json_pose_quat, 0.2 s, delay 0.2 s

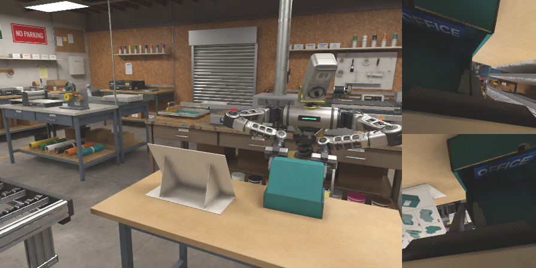R 458 -126 151, 82 -1 -58, 2 100 1, 20. L 470 100 151, 86 3 -51, -5 100 -3, 2. Base. Camera 1789 97 638, -88 -41 -23, -42 91 0
{"right": {"position": [0.458, -0.126, 0.151], "rotation": [0.461, 0.013, 0.887, 0.001], "gripper": 0.020}, "left": {"position": [0.470, 0.100, 0.151], "rotation": [0.495, -0.029, 0.868, 0.002], "gripper": 0.002}, "base": [0.000, 0.000, 0.000]}

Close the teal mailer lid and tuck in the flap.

{"right": {"position": [0.422, -0.154, 0.172], "rotation": [0.282, -0.005, 0.959, 0.001]}, "left": {"position": [0.470, 0.100, 0.150], "rotation": [0.493, -0.030, 0.869, 0.000], "gripper": 0.000}}
